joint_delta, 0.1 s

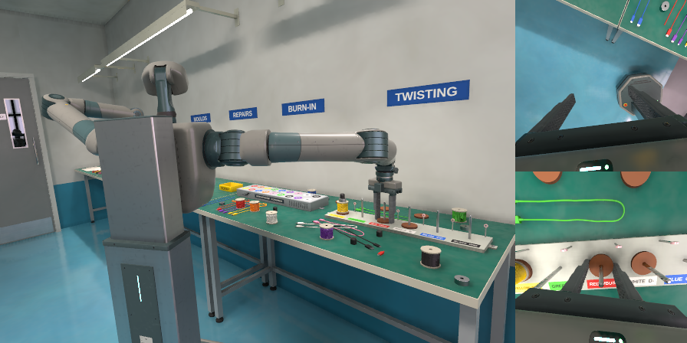R joints 76 86 -90 80 -89 76 -145, 456 -735 29, 0 0 -100, -67 -74 0, 56. L joints -9 118 16 120 117 -80 35, 430 447 283, 0 0 -100, 0 -100 0, 128. Torso joints 666. Base. Camera -845 -619 456, 94 31 -16, 31 -95 -6

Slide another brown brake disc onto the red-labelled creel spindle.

R500500500500500500500513 B500500500
